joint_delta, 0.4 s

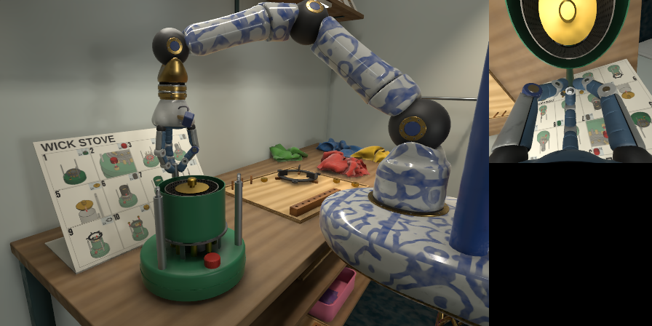R joints 1 46 60 85 -41 72 23, 483 301 214, 2 1 -100, 76 64 2, 10, tips 0 -13 146, 11 6 146, -12 7 146. Torso joints 573. Base. Camera -51 717 394, 60 -76 -25, -78 -63 1

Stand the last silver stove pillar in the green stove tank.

R497507489514493479511490t500509495i489492493m511492493 B500500500
